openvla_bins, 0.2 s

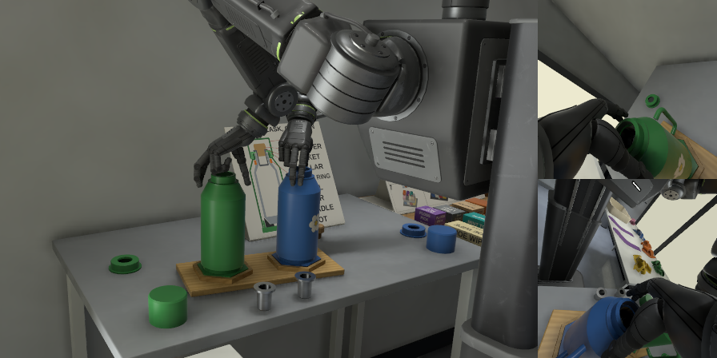R 68 -7 1154, -3 97 26, -22 24 -94, 81, tips 13 -9 104, 20 87 105, 5 88 105, -8 34 55, -18 33 50. L -91 5 1092, -3 97 25, 99 0 14, 81, tips 13 9 104, 20 -88 105, 5 -88 105, -8 -34 55, -18 -32 49. Base. Camera 501, 3 -97 -26

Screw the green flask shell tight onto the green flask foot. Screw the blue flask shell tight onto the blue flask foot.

128 128 128 128 131 129 216 128 136 129 128 120 129 128 121 128 128 128 128 128 128 128 128 128 128 129 130 128 215 128 120 129 128 136 129 128 134 128 128 128 128 128 128 128 128 128 128
